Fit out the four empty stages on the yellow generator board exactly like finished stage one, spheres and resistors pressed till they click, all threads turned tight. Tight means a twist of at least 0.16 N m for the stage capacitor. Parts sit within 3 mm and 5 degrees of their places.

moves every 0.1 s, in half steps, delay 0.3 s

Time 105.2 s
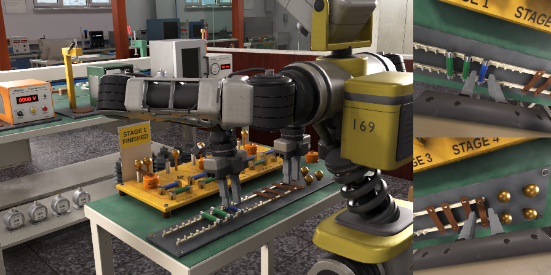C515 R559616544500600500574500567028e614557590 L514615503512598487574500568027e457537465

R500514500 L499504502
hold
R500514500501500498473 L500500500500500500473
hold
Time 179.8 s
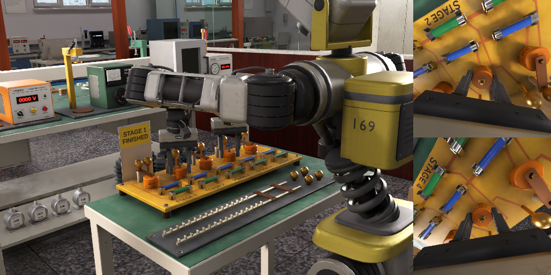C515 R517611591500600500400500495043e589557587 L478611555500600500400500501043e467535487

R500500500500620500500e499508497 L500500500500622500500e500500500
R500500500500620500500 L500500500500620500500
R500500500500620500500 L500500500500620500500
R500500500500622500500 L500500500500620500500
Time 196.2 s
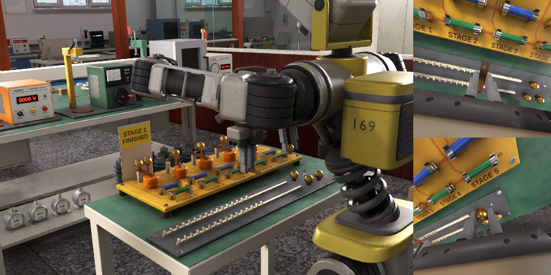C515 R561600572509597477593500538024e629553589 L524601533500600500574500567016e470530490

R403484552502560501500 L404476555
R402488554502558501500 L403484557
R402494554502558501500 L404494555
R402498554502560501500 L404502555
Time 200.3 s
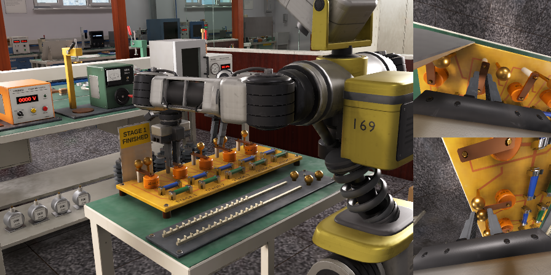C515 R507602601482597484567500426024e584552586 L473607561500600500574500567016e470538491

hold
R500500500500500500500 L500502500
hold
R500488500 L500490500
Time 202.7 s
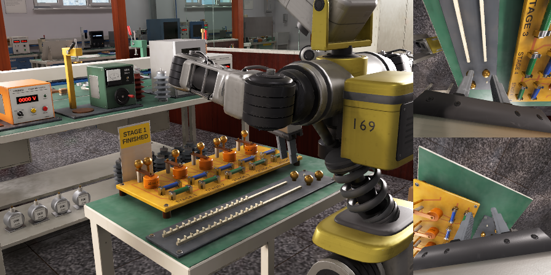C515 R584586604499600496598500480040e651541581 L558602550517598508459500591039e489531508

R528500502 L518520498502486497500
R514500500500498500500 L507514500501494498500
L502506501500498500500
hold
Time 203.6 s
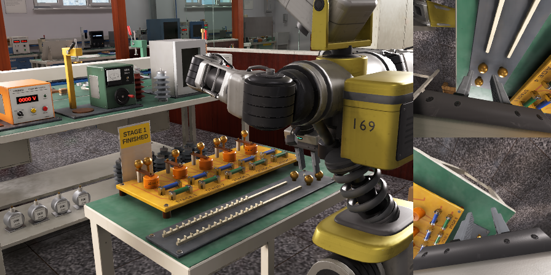C515 R600587604500600500600500495040e664537571 L573609548518597516433500574039e500533513

L500534500
L500530500
L500522500
L500516500
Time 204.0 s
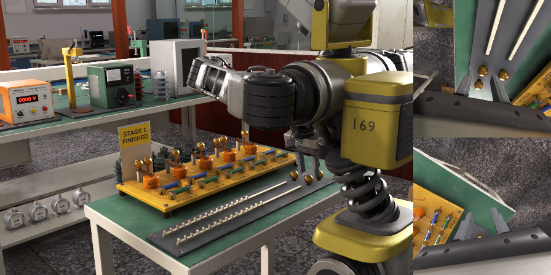C515 R600587604500600500600500495040e664537571 L573613548518597516433500574039e500534514

L500510500
hold
hold
L500500500500500500462
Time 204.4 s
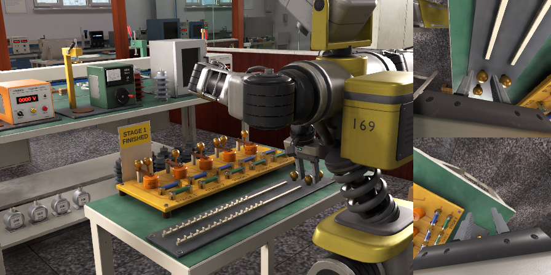C515 R600587604500600500600500495040e664537571 L573618548518597516433500574039e501537514

hold
R502500501
hold
hold
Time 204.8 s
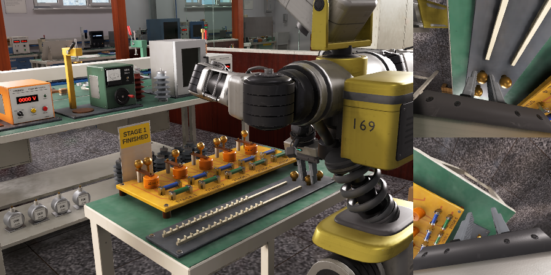C515 R600587604500600500600500495040e664537571 L573618548518597516433500574024e501537514

hold
R497502491498494499497 L500482500
R492504480497488501500 L496464499500496500500
R487504467496484499500 L477444506500476500500
R483506457493480500500 L450432512500452500500
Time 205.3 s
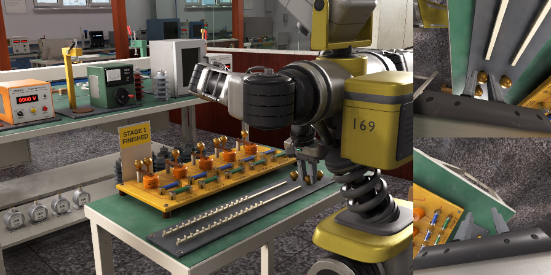C515 R600587605500600500600500495040e664537571 L573618548518597516433500574024e501537514

R479508449493476500500 L416432520500426500500
R478510441493476500500 L391442524500408500500
R477510438494478498500 L377454527500398500500e448456462
R476510440492478497500 L373464526498396499500e456460462
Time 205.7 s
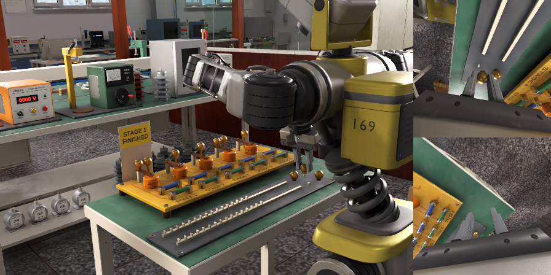C515 R598588598500600496600500506037e663537572 L568607549515597519421500561024e497531512

R478514441491476499500 L371472525498396499500e459474464
R478516441491476499500 L368476526499396502500e466484469
R479518439492478497500 L368480523499396502500e474486475
R478520441492478497500 L368482523499396502500
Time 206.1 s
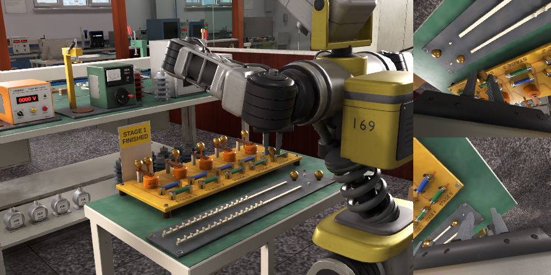C515 R593590585502600492597500523037e661538573 L543597554499597524400501494024e486521504

R478522444494478498500 L369488521500396500500
R480526445494478498500 L372492521502398501500
R481532446492478497500 L372496521501398503500
R482536451493476495500 L374500520499396502500
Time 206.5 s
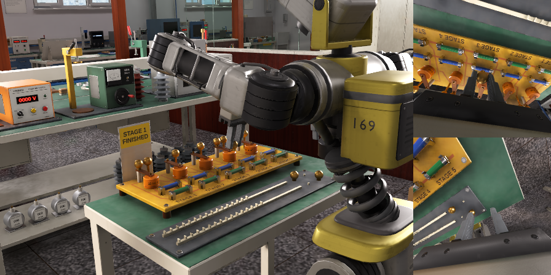C515 R588593573506599487592500540037e657541577 L515592559483597516433500426024e479519498

R486538461493476495500 L385506518500396500500
R490540469495478497500e470518516 L399512516500402500500
R495536482495482497500e480514511 L420516513500418500500
R497528491497486498500 L443520509501438503500
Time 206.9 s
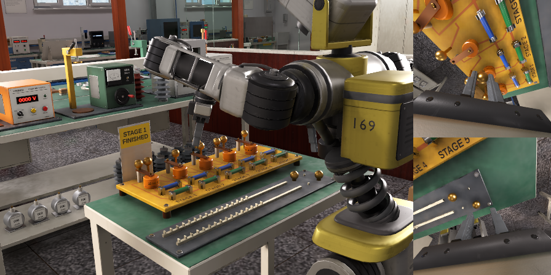C515 R584600561511598484584500555037e649546582 L487591563476597499503500400024e478521497

R501520496498492499500 L467520506501462503500
R501514498 L486518503502482501500
L496510502
hold
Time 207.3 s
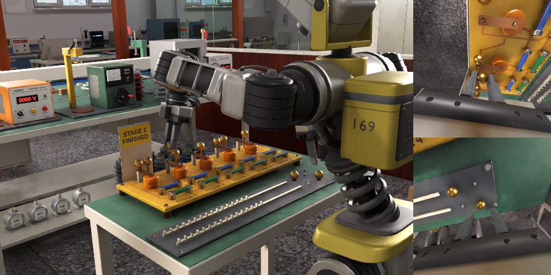C515 R583607557516597482576500565037e644550584 L471594566481597486557499418024e482529503

R499500502500498500500
hold
hold
hold
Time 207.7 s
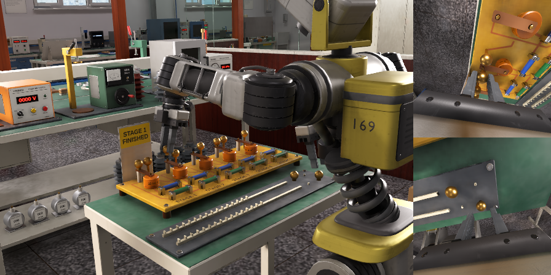C515 R583609556516597482575500567037e643551584 L468597566482597484567500426024e483532504

R501512498 L500506500
R499526497 L500514500
R499532497 L500516500
R500530500 L500512500
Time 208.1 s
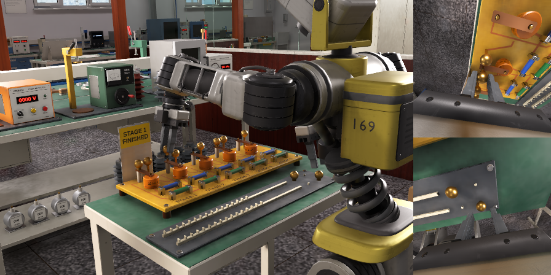C515 R583610557516597483574500567037e643551584 L468597566482597484567500426024e483532504

R500522500 L500508500
R500516500 L500506500
R500510500 L500506500
L500506500
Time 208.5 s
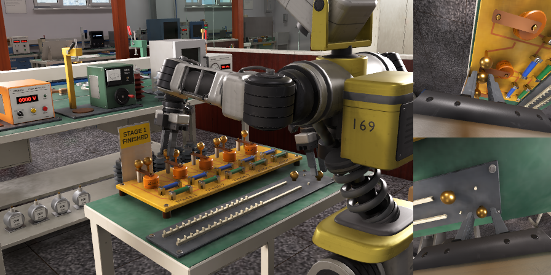C515 R583615556517597483574499567037e643553584 L468600566482597484567500426024e483533504

hold
hold
R500500500500500500463
hold
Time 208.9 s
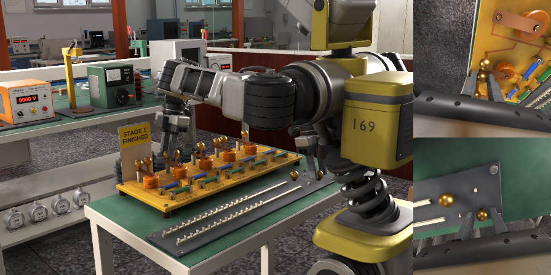C515 R583618556516597483574500567037e643554584 L468601566482597484567500426024e483534504

hold
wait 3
L500506500
L500514500
L500520500
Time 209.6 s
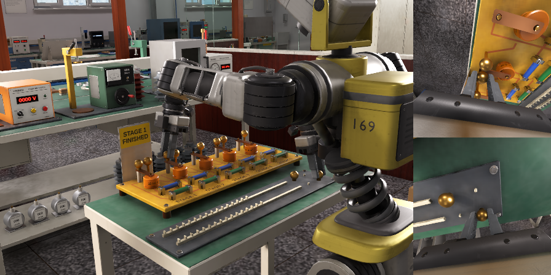C515 R583618556516597483574500567024e643554584 L468601566482597484567500426024e483534504

L500528500
L500530500498500499500
L500526500
L500514500
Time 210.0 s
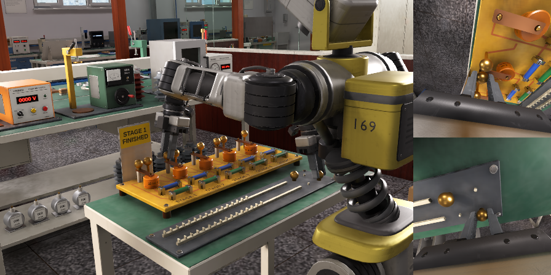C515 R583618556516597483574500567024e643554584 L468602566482597484567501426024e484535504

L500502500
L500500500
hold
hold
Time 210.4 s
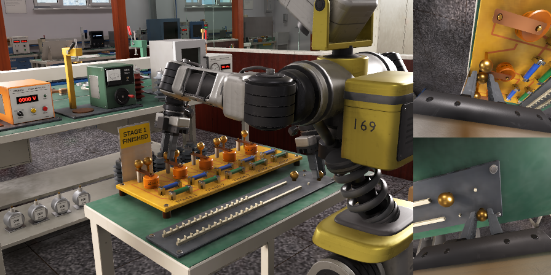C515 R583618556517597483574500567024e643554584 L468602566482597484567500426024e484535505

L500500500500500500512
hold
hold
hold
R500492500 L503494499
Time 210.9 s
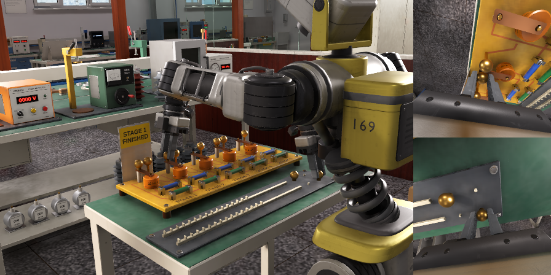C515 R583618556516597483574500567024e643554584 L468602566482597484567500426032e484535504

R500474500 L502484501
R497456505500506500500 L500472500
R488444514500516500500 L500464500
R475442526498528499500 L514460497500514500500
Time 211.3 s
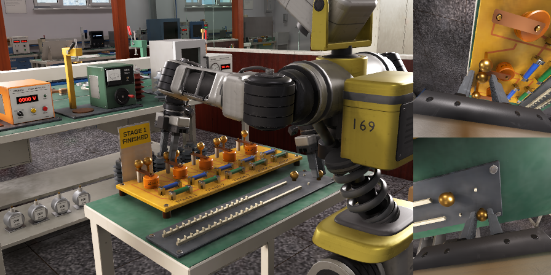C515 R583617556517597482574500567024e643554584 L468601566482597484567500426036e484534504

R458446544498538499500 L542460495500536500500
R447454556500544500500 L572468494500562500503
R444460563500546500500 L597480494498584499500
R442468567502546501500 L612492492498598499500e495464487
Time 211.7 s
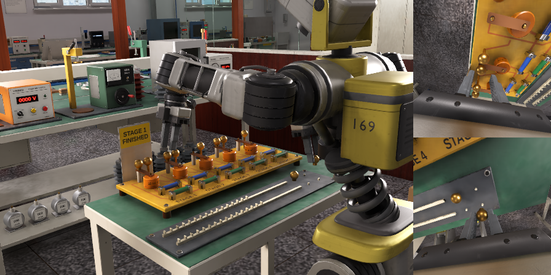C515 R580606559514597481581500559024e643550585 L469595566481597485564500423036e483530503

R439474567502546501500 L615500492500602500500
R438480569502546501500 L618506491500604500500
R438484569500546500500e457494514 L618508491498604499500
R437486571500546500500 L619510492498604499500
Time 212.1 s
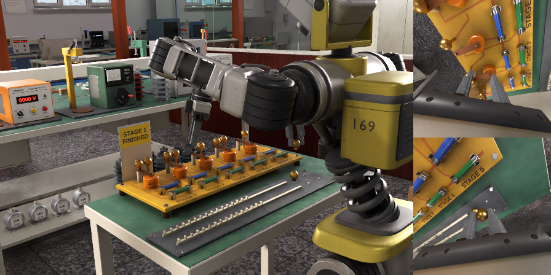C515 R567597574506597476597500525024e636549588 L491590565475597499503500400039e480521499

R437488571502546501500 L619514492499602497500
R437490571502546501500 L619518490499602497500
R437494573503546499500 L620520488500602500500
R437498573503546499500 L618524487500604500500
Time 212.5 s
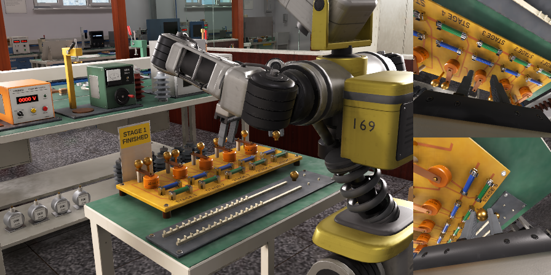C515 R553593589498597475600499491024e626549590 L516592563482597516432500427039e482519500

R437500573502546501500 L618530487500604500500e534524528
R440504570502546501500 L611534487501604498500e538526529
R444508563503546499500 L600540486500604500500e533538525
R454514553503542499500 L578540488500592500500e525546520
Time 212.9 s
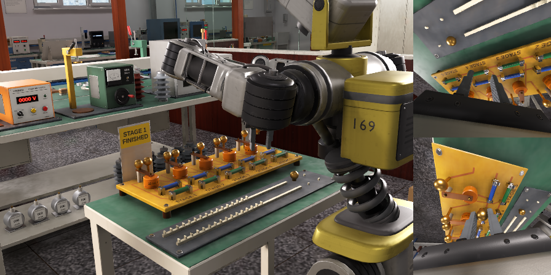C515 R540592604490597477591499458024e614548592 L542596561498597524400500494039e487523505

R466516542502532501500 L555540491498574499500e523538516
R478516529502522501500 L533534494501552498500e512530508
R487516515503512499500 L515526496501528498500e507522505
R495512507 L504514498500510500500
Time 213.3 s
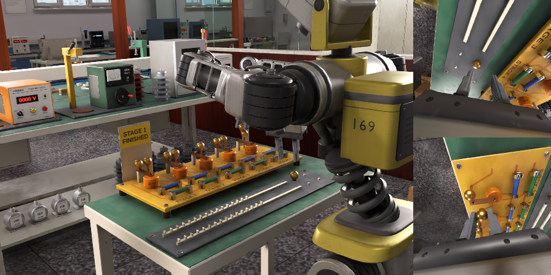C515 R529594616484597481573499431024e601548591 L561605558514597519420500560039e494530510

L500506500
L500500500500500500500
L500500500
hold
